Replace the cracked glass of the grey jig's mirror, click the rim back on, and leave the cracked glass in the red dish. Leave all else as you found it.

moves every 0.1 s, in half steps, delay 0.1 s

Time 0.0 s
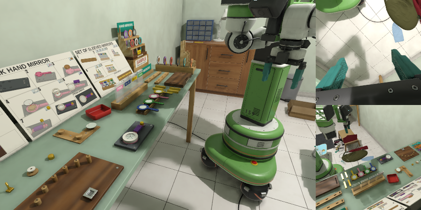C527 R615565416500600500559500419094e685516459

hold
Re500510496
Re502530488
Re502542484
Re499544481
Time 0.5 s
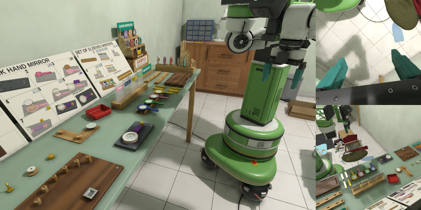C527 R615565416500600500559500419094e685519458

R494510491501508497500
R487522477501520497500
R478532466503530497500
R472538462502536495500
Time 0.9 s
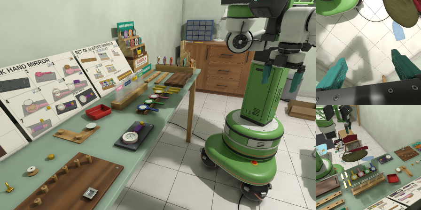C527 R613568413501600501551500414094e684526452

R466540462502538495500
R462538463502538495500
R458534465500538496500
R455532466500538494500
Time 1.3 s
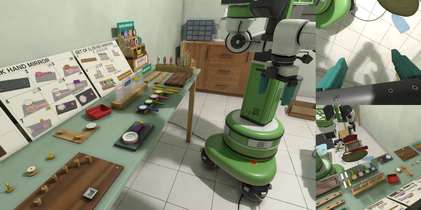C527 R605576405505600502525501403094e678530438

R452530470500538494500
R450530470500538494500
R447526474499538496500e452504444
R445524474499538496500e448500445
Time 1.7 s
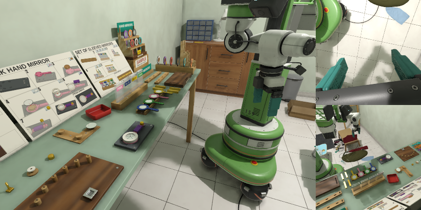C527 R595583398510599500497500400094e669533425

R442520478498538494500e446500444
R443520480498538494500e443502447
R440518483498538494500e444508451
R440516483498538494500e441532454
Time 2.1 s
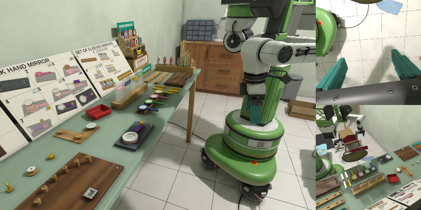C527 R583588394514599496470500405094e657533413

R436514484498538494500e436554457
R435512487497538497500e432558462
R435512489497538497500e436542467
R435510489496538495500e436524469
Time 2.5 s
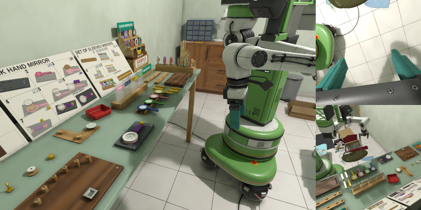C527 R569591390515598490444500417094e644542404

R434508490494538496500e435514472
R434506491494538496500e441516476
R435506493495538498500e438506479
R433506494495538498500
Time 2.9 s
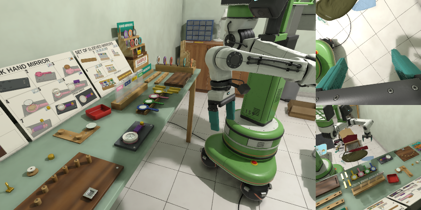C527 R555592388515597483423500436094e630546398

R431504495495538498500
R432502497495538498500e440500485
R432502497495538498500e444504488
R433502498495538498500e446496489
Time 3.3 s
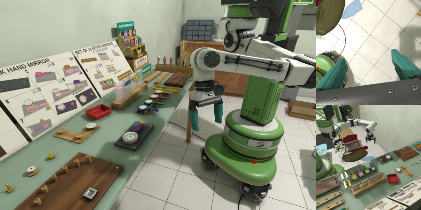C527 R541594387511596476409500460094e618545394

R431502499494538500500
R431500499494538500500e450500494
R432500501494538500500e449506496
R431500504494538500500
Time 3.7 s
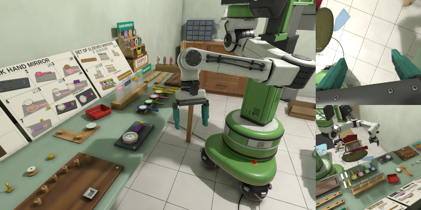C527 R526594387504595470401500487094e606545392

R431498504494538500500
R431498504494538500500
R431498504494538502500
R429498504494538502500
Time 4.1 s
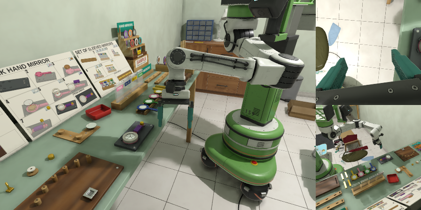C527 R511594387495594466401501515094e596544391

R429498506494538502500
R430498508494538502500
R430498508495538504500
R431498510495538504500e464508506
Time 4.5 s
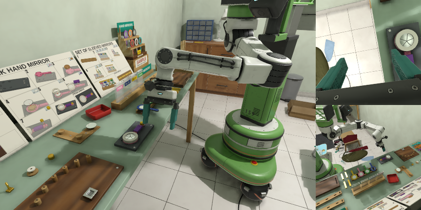C527 R496594389485592465409501541094e587543391

R431498510495538504500e466514507
R431498510495538504500e466508507
R430500513496538506500
R432502512496538506500
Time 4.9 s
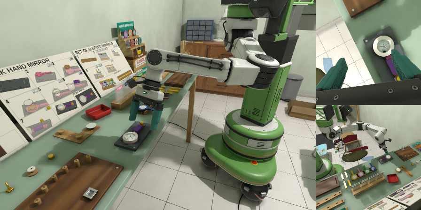C527 R482593391473591468424500565094e579545393

R440506511497530503500
R452512510497520503500
R471512507499510503500
hold
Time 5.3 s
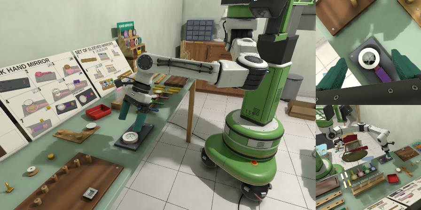C527 R470595393465589472438500578094e572546395

hold
hold
hold
R500514496500500500481
R500530489500500500476
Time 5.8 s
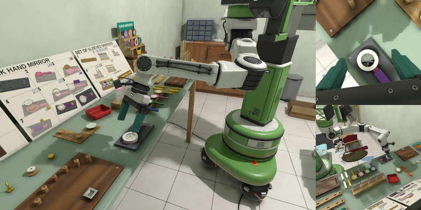C527 R469596393465589472438500579094e571547395

R502542488
R502546493
R501542497
R501530497
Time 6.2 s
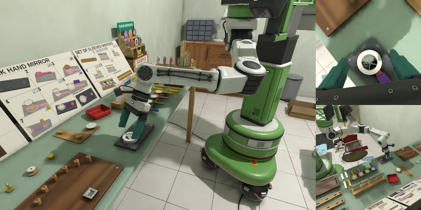C527 R469604391465589472438500579083e572552396

R502514499
R500504500
hold
R500498500500498500476
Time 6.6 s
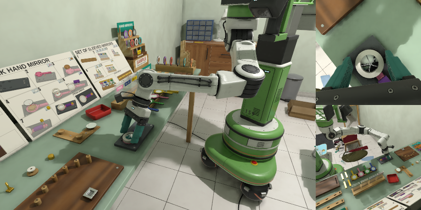C527 R470608391465589472438500579070e572554396

hold
hold
hold
hold
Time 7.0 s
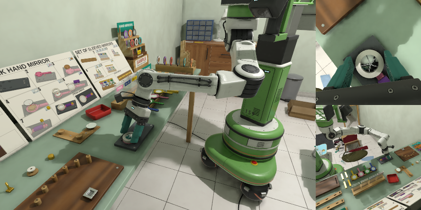C527 R470608391465589472438500578061e572554396

R500500500
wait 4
R500496500
R500494500
R500492500
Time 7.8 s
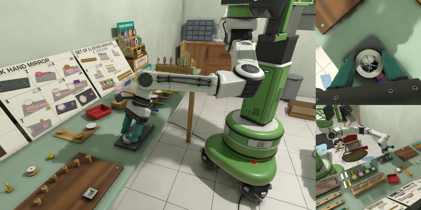C527 R470608391465589472438500578057e572554396

R500490500
R501496502
R501494502
R500490500
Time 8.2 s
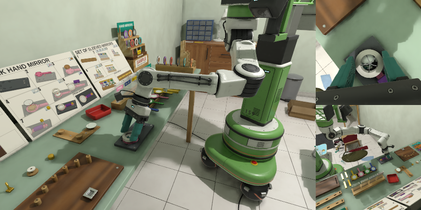C527 R470606391465589472438500578057e572553396

R500486500
R500482500
R501478502
R500482500
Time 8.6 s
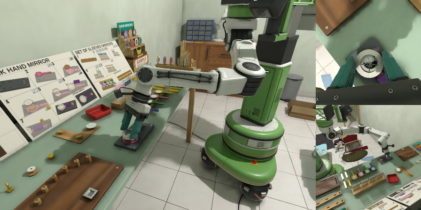C527 R470603391465589472438500578057e572552396

Re501488497
hold
hold
R477498496
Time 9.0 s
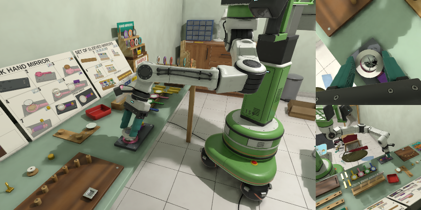C527 R470602391465589472438500578057e572550395

R450496494
R427498490
R417500485
R421506486
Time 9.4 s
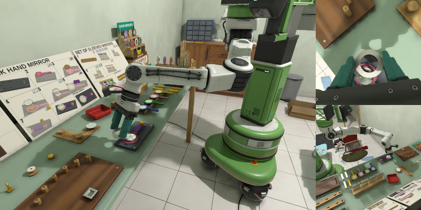C527 R458602389465590472438500578057e563549398

R434514490
R451526491
R465536494
R481540497
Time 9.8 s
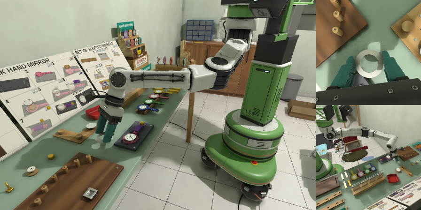C527 R445606387465590472438500578057e549550405

R493536498498500501511
R500522500
hold
hold
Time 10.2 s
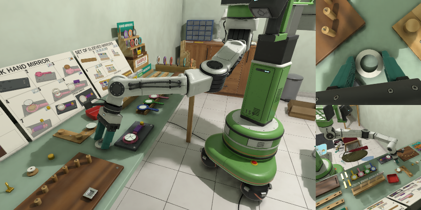C527 R444612386465589472438500578057e547553407

hold
hold
hold
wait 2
R500482500500498500500
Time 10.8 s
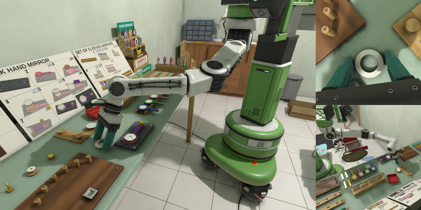C527 R444612386465589472438500578068e547553407

R502466499500494500493
R511458500502488499500e505472491
R522462502502482499487e508472488
R536466503501476497500
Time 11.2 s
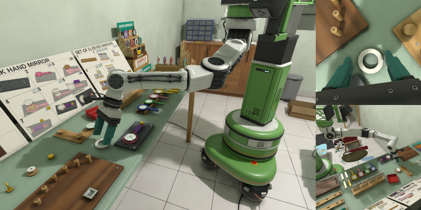C527 R445605386467590470433500574068e547550406

R548476507503472497484
R559484509503470497500
R568492510503468497500
R573498510505466496500
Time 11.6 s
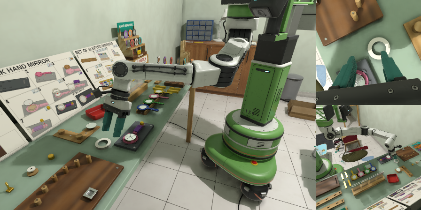C527 R456601388475590466419500559052e552547403

R570504509505466496500
R555510509504472499500
R537516507504480499500e519506493
R519512503501488497500
